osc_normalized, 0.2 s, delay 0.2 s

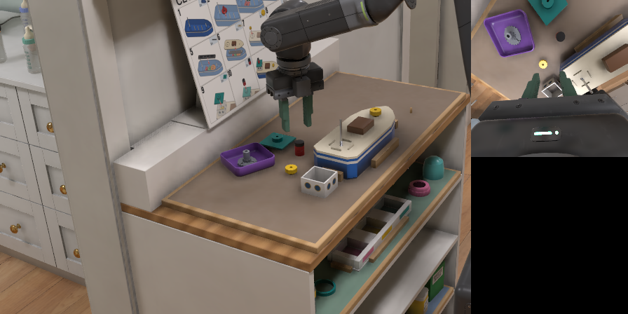R 554 -76 131, 0 0 -100, -68 -73 0, 39. Base. Camera -49 1303 857, 43 -77 -47, -89 -44 -8

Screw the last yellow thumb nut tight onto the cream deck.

[0.011, 0.019, -0.149, 0.010, 0.002, 0.244, 0.28, 0.000, 0.000, 0.000]
